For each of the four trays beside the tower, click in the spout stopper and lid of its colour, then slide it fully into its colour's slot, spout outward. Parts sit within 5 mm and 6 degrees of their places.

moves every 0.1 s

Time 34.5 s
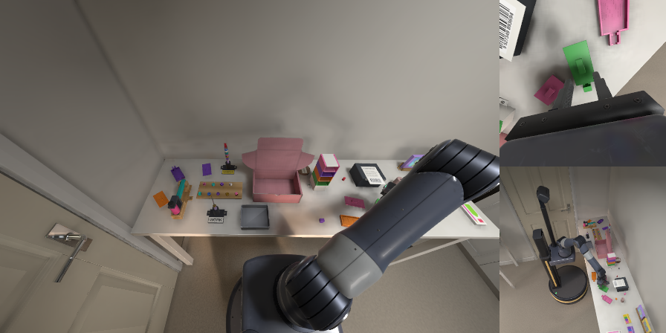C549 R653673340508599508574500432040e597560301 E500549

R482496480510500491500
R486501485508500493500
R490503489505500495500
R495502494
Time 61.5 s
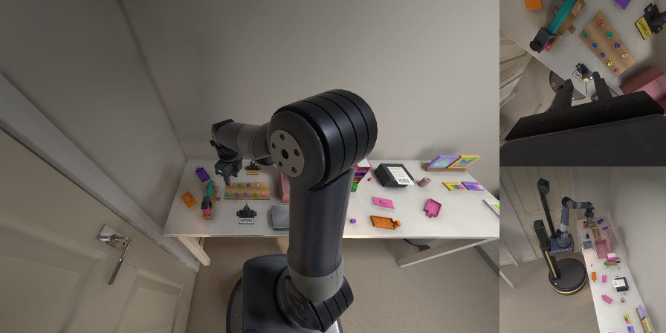C549 R481636351501600499550501587040e520531290 E500549

R467511504500505500500
R460514505500506500500
R455515506500507500500
R455515506500508501500
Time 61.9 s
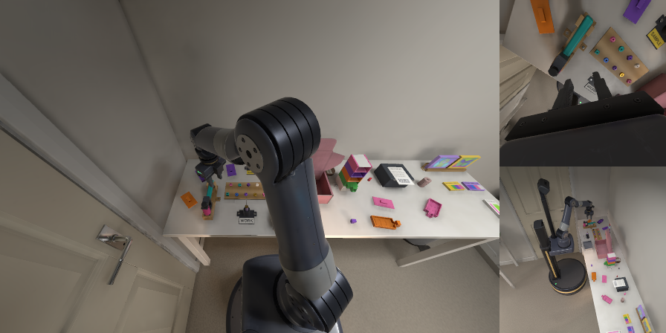C549 R463642353501600499558500581040e509537297 E500549

R455516506500508501500
R455518506500507501500
R455522506501507501500
R458525505501507500500
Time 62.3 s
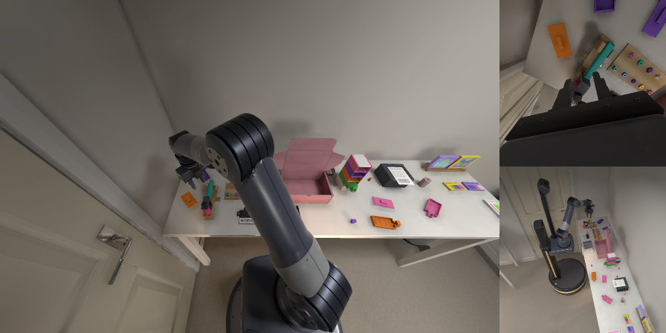C549 R443652356501600499567500574040e496548304 E500549

R463530505500506500500
R466535505500505501500
R471535504500505501500
R475533503500504501500
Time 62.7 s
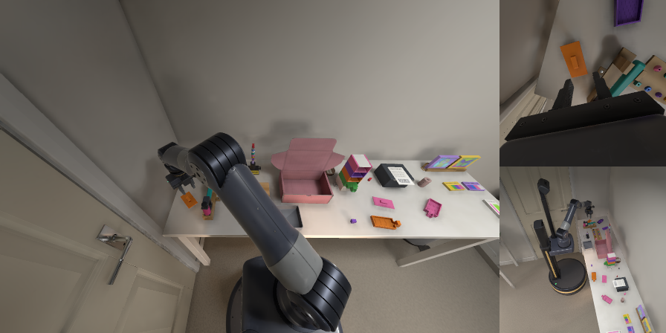C549 R428667358501600499573500568040e483562310 E500549

R481525502501503501500
R487517501501502501500
R494508500
hold
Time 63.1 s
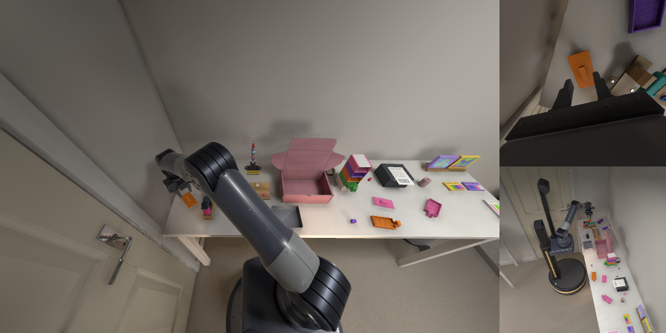C549 R423674359501600499575500567040e478570312 E500549

R501499500500500500500
hold
hold
R501498499
hold
